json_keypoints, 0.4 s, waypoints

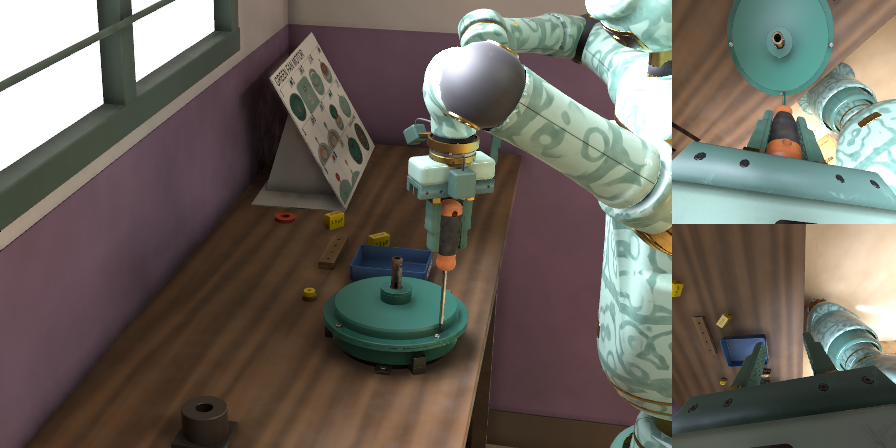R 381 -310 191, 0 0 -100, -99 -17 0, 52. L 382 111 201, 1 1 -100, -85 -53 -2, 31. Base. Camera 243 1558 801, 19 -91 -37, -98 -21 1
{"right": {"points": [381.0, -310.2, 311.3, 416.6, -304.0, 191.3, 345.4, -316.2, 191.2]}, "left": {"points": [381.3, 109.7, 321.2, 360.7, 97.7, 200.8, 404.3, 125.0, 201.6]}, "base": [0.0, 0.0, 0.000]}

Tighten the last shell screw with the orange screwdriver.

{"right": {"points": [380.9, -310.5, 311.2, 416.6, -304.2, 191.3, 345.3, -316.4, 191.2]}, "left": {"points": [386.2, 112.2, 318.3, 386.7, 92.3, 198.0, 389.8, 134.8, 198.5]}, "base": [-0.2, -0.1, 0.000]}
